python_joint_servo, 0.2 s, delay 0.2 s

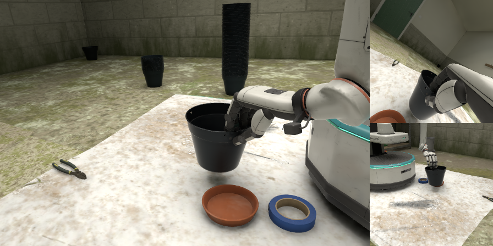R joints -55 69 113 105 -80 25, 495 202 199, 44 -24 -87, 76 -41 50, 0, tips 22 56 176, 30 77 178, 6 74 176, -18 72 173, -39 78 155. Torso joints 92. Camera 355 817 503, 39 -84 -39, -92 -40 -5
arm.servo_j([-0.959, 1.212, 1.971, 1.836, -1.390, 0.439])
arm.gripper.move(0.000)
arm.move_thumb(0.022, 0.056, 0.176)
arm.move_index(0.030, 0.077, 0.178)
arm.move_middle(0.006, 0.074, 0.176)
arm.move_ring(-0.018, 0.072, 0.173)
arm.move_little(-0.039, 0.078, 0.155)
torso.move(0.092)

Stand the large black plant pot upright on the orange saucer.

arm.servo_j([-1.169, 1.231, 1.889, 2.023, -1.386, 0.367])
arm.move_thumb(0.022, 0.068, 0.173)
arm.move_index(0.029, 0.068, 0.175)
arm.move_ring(-0.018, 0.073, 0.173)
arm.move_little(-0.038, 0.078, 0.155)
